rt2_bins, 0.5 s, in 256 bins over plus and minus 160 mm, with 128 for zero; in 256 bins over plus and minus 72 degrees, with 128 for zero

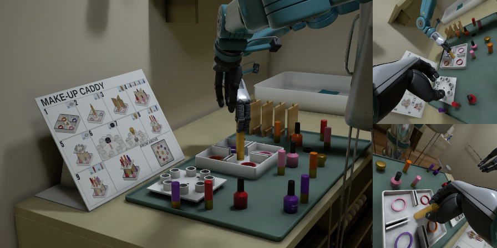R 455 1 121, 0 0 -100, -64 77 0, 20, tips 15 27 125, 24 61 126, 6 62 126. L 356 260 258, 0 0 -100, -71 71 0, 35, tips 15 -22 124, 24 -72 125, 6 -72 125. Base. Camera -208 1301 562, 52 -80 -28, -84 -54 -2

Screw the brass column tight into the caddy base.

0 128 128 128 128 128 92 250 129 140 126 127 127 127 128 122 126 128 128 128 128 128 128 162 128 128 128 128 128 128 128 128 128 128 128 128
